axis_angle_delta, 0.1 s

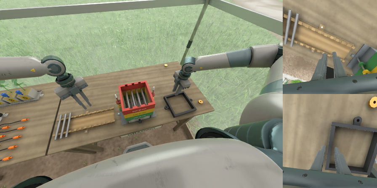R 478 -386 57, 0 0 -100, -100 -5 0, 28. L 462 232 153, -23 -7 -97, 55 -83 -6, 19. Base. Camera 125 -19 657, 55 -14 -82, -25 -97 0

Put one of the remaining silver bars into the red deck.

right position: 0.0 0.0 0.0
left position: -1.1 6.4 -3.1; rotation: -0.13 0.16 -0.98 12.3
base: 0.0 0.0 0.0
